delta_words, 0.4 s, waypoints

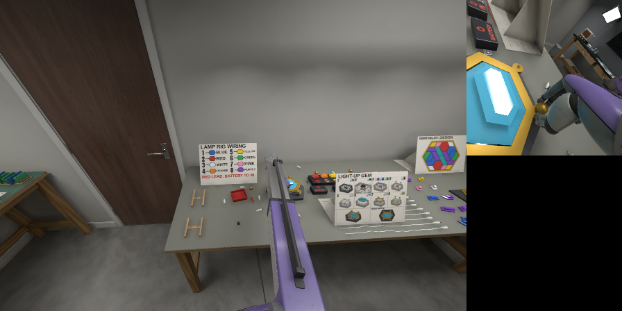R 318 765 691, 1 100 0, 63 0 -77, 17, tips 15 31 122, 24 62 123, 6 63 123, -7 29 64, -17 31 56. Base. Camera 1703, 0 57 82, 100 0 0

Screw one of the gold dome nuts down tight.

R near 1 ccw 9 tipleft 1 close 1t500500500i500501500m500501500r499500500l501500501 B500500500
